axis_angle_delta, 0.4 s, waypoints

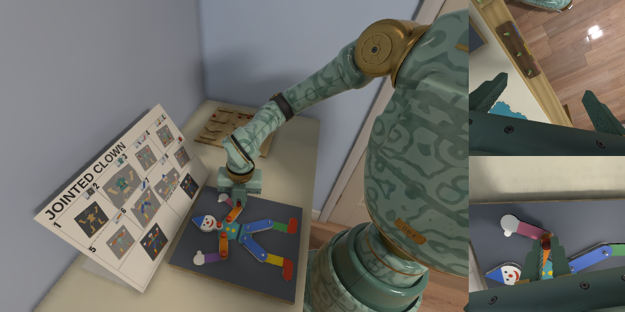R 375 -310 53, 0 0 -100, -80 60 0, 13. L 412 119 178, 0 0 -100, 0 100 0, 110. Base. Camera 596 7 603, -39 -61 -69, -85 53 1

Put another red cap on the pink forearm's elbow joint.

right position: -0.1 0.0 -0.7; gripper: 0.0
left position: 0.0 0.0 0.0
base: 0.0 0.0 0.0
